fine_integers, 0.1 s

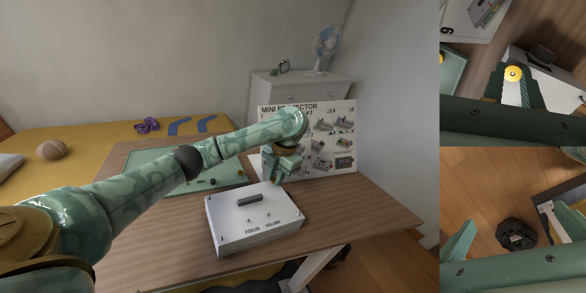R 401 -442 981, 0 0 -100, -56 83 0, 110. L 593 119 885, 0 0 -100, -42 -91 0, 22. Base. Head 36 35. Camera 183 51 1284, 66 47 -58, 58 -81 0
40086,-44201,98099,9167,-30019,-14,11000,59296,11882,88524,-30665,6743,-61,2215,0,0,0,6196,6173

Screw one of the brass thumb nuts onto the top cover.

40133,-44192,98079,9166,-30015,-19,11000,59263,11813,88169,-28010,14212,-58,31,-1,5,-2,6194,6175
